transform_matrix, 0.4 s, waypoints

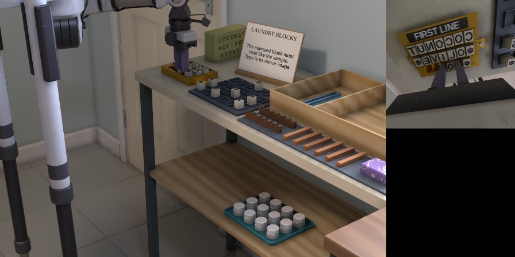R 668 49 41, 0 -1 -100, -8 -100 1, 23. Base. Camera -502 -1459 690, 57 71 -41, 77 -63 -2
matrix: 0.997 -0.078 0.000 0.668 -0.078 -0.997 -0.011 0.049 0.001 0.011 -1.000 0.041; gripper: 0.023
base: 0.000 0.000 0.000

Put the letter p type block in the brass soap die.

matrix: 0.997 -0.078 0.004 0.670 -0.078 -0.997 -0.008 0.042 0.005 0.008 -1.000 0.068
